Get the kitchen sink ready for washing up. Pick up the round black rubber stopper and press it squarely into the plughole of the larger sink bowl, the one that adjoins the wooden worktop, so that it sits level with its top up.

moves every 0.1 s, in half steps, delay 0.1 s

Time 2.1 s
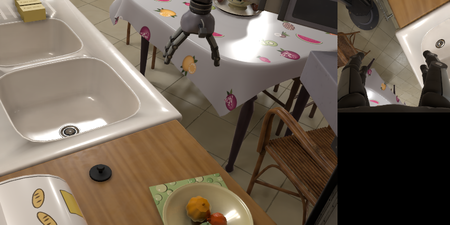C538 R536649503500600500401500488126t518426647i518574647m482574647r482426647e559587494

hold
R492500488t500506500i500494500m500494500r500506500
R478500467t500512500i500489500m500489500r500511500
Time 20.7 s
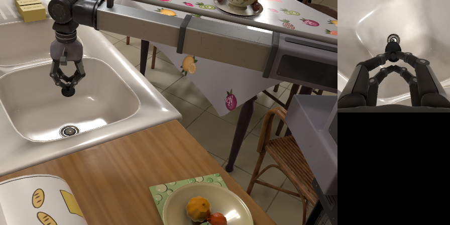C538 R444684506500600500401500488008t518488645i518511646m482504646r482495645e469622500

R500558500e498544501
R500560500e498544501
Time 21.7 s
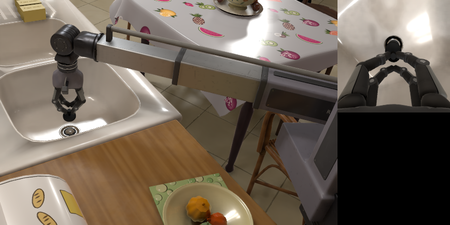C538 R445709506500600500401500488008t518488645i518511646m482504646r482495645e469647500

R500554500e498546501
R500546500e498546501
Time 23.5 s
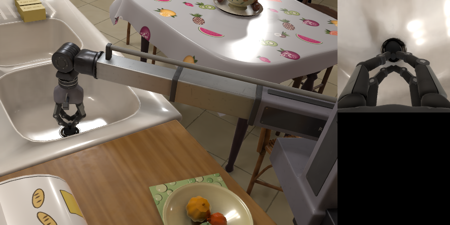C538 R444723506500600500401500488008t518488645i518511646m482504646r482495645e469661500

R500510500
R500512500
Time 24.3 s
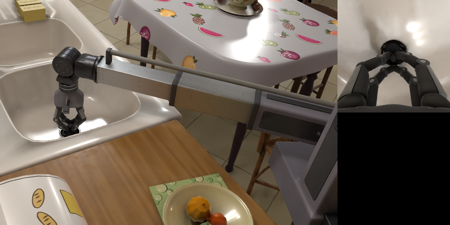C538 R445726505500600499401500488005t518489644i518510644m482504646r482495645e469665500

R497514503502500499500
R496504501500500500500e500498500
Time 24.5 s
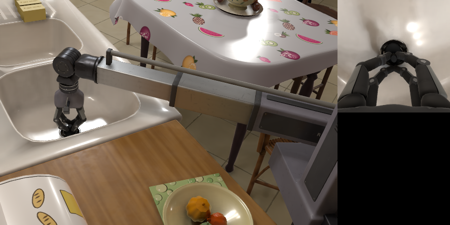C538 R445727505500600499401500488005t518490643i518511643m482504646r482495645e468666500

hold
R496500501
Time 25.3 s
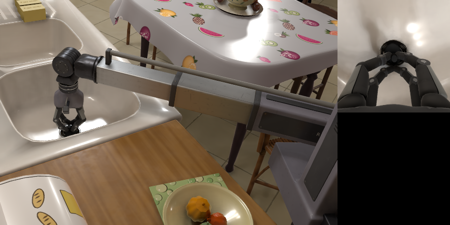C538 R445727505500600498401500488005t518490643i518511644m482504646r482495645e468666501

hold
Ri500470483
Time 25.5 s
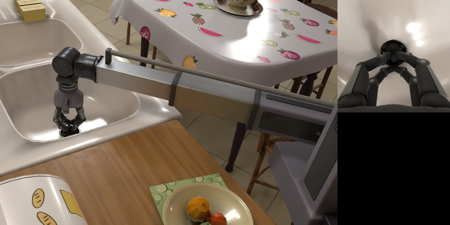C538 R444727505500600498401500488005t518489644i518510644m482504646r482495645e468665500

hold
R498500501
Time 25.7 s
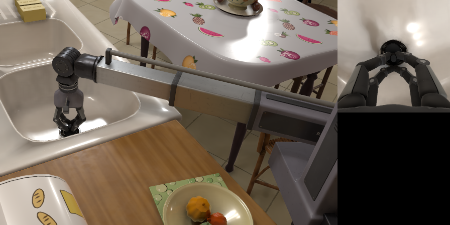C538 R445726505500600498401500488005t518489644i518510644m482504646r482495645e468665500

R498498501
hold
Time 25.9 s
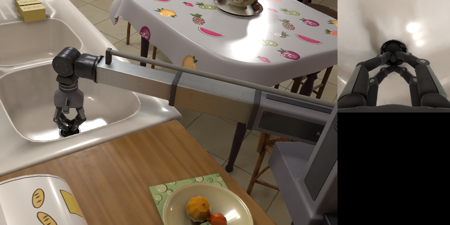C538 R445726505500600498401500488005t518489644i518510644m482504646r482495645e468665500

hold
Rt500522488
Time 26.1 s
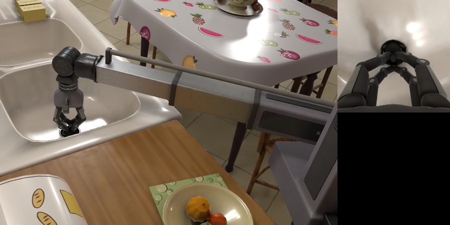C538 R444726505500600498401500487005t518488644i518510644m482504646r482495645e469665500

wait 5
Ri500471484
hold
hold
hold
R498498501
hold
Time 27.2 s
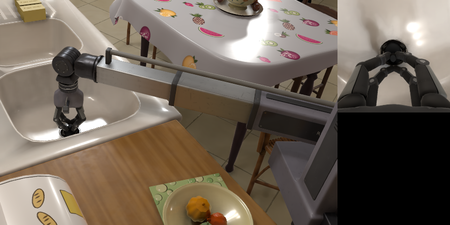C538 R444726505500600498401500487005t518488644i518510645m482504646r482495645e469665500

hold
hold
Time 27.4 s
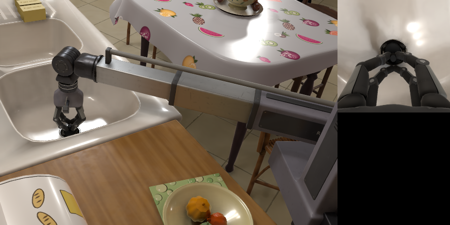C538 R444726505500600499401500487006t518488644i518510645m482504646r482495645e468664500

R500502500
R500504500
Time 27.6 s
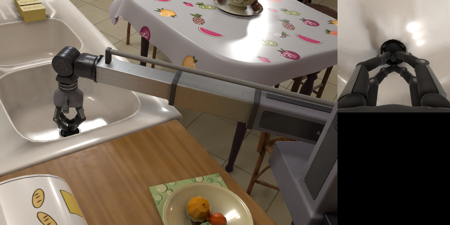C538 R444726505500600499401500488006t518488644i518510645m482504646r482495645e468664500

R500508500
hold
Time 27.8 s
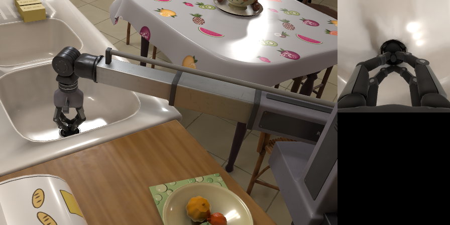C538 R444726505500600498401500488005t518489644i518510645m482504646r482495645e468665500

Rt501520490i500470482
hold
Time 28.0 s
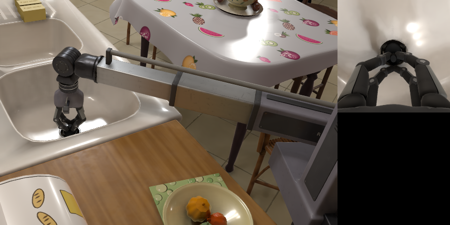C538 R444726505500600498401500488005t518489644i518510644m482504646r482495645e468665501

hold
Rt500490500i500504499m500503499r500496499
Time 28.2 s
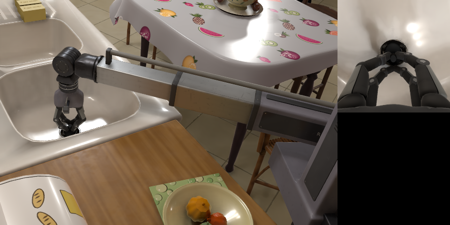C538 R444727505500600498401500488005t518489644i518510644m482504646r482495645e468665501

Rt500490498i500505499m500506499r500494499
Rt500491497i500506499
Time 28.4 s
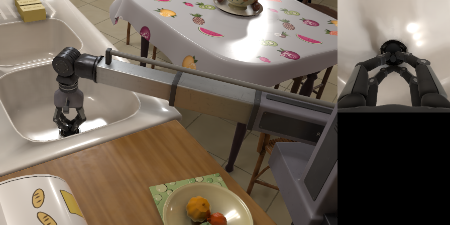C538 R444727505500600498401500487007t518487643i518510643m482506645r482493645e468665501

Rt500488499i500506499m500507500r500492501
Rt500484501i500507499m500509501r500490501
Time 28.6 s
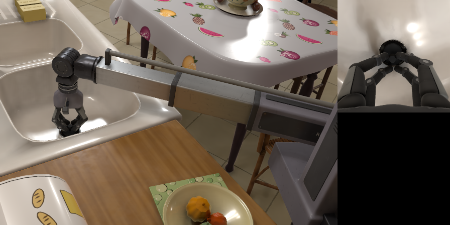C538 R444727505500600498401500488016t518481641i518512642m482509645r482490644e468666500

Rt500493503i500508500m500509501r500490502
Rt500499503i500512502m500510501r500490501
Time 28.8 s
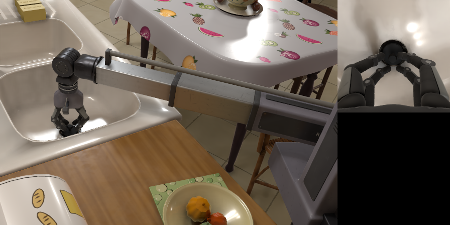C538 R444727505500600498401500488030t518471642i518516641m482514645r482484645e468666500

Rt500502503i500511503m500510501r500490501
Rt500501503i500508503m500510501r500491501
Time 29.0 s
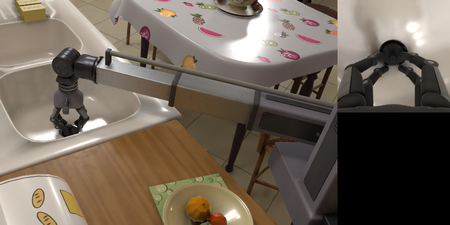C538 R444727505500600499401500488034t518471644i518521642m482520646r482478646e468666500

Rt500501504i500508503m500508501
R498502501i500509502
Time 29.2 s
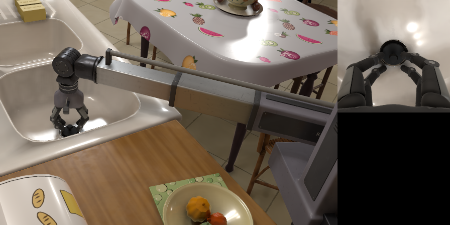C538 R445727505500600498401500488035t518472645i518523643m482525646r482473647e469665500

Rt501500503i500511503m500503500
Rt501498502i500511503
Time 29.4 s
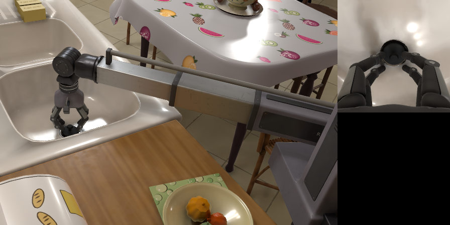C538 R445727505501600498401500488035t518474647i518525643m482528647r482471647e468665500

R496496499t501496500i500511502e501494497
R496486499t501494499e501482497
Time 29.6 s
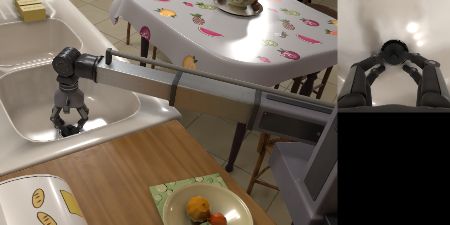C538 R445726506501600498401501487035t519474648i518525643m482529647r482471647e468665501

R497470499t500498498i500503503e501468497
R500452500i500498502e501458497
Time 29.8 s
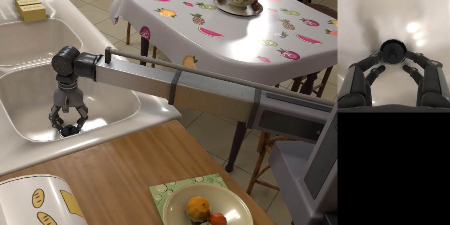C538 R444725505500600498401500487048t519470647i518534645m482529647r482471647e468664500

R500442500t499501500e500452500
R500512500e500488500
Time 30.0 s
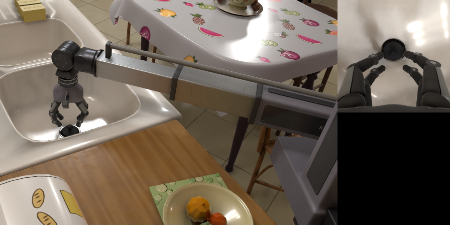C538 R444720505500600498401500488044t519471646i518531646m482529647r482471647e468660500

Ri500499500e500530500
Ri500499500
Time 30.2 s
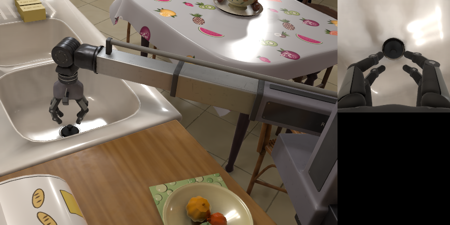C538 R445719505500600499401500488044t518471647i518530647m482529647r482471647e468657500

hold
hold
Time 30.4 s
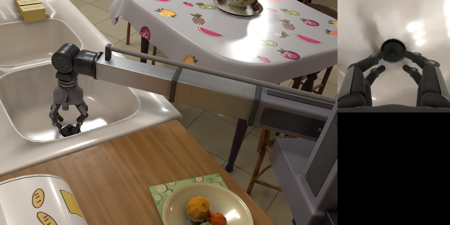C538 R444723505500600499401500488044t518471647i518530647m482529647r482471647e469662500

R500498500
R500492500e498492501
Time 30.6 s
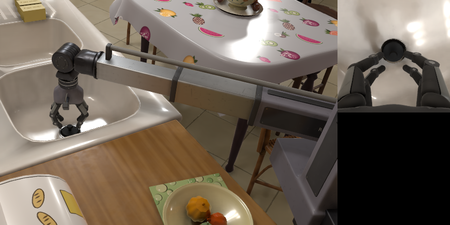C538 R444723505500600499401500488043t518471647i518530647m482529647r482471647e469661500

R500478500e498478501
R500462500e498464501
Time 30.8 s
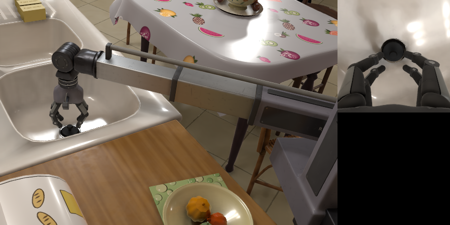C538 R444722505500600499401500488043t518471647i518530647m482529647r482471647e469661500

R500450500e498456501
R500440500e498452501
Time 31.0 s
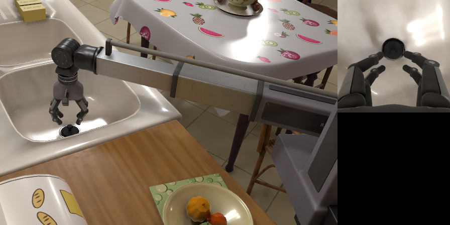C538 R444717505500600499401500488043t518471647i518530647m482529647r482471647e469657500

R500442500e498454501
R500440500e498454501
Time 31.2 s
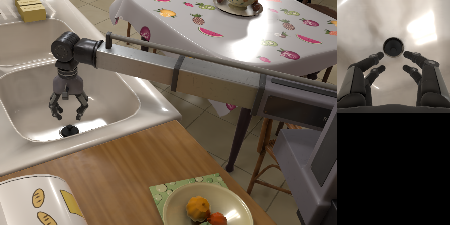C538 R444712505500600498401500488043t518471647i518530647m482529647r482471647e469652500

R500440500e498454501
R500440500e498454501
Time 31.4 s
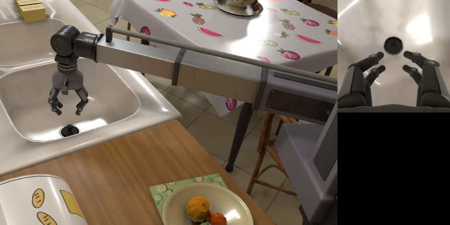C538 R444707505500600498401500488043t518471647i518530647m482529647r482471647e469647500

R500440500e498454501
R500442500e498454501
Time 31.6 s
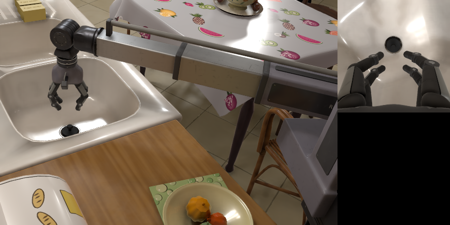C538 R444702505500600498401500488043t518471647i518530647m482529647r482471647e468642500

R500442500e498454501
R500444500e498454501
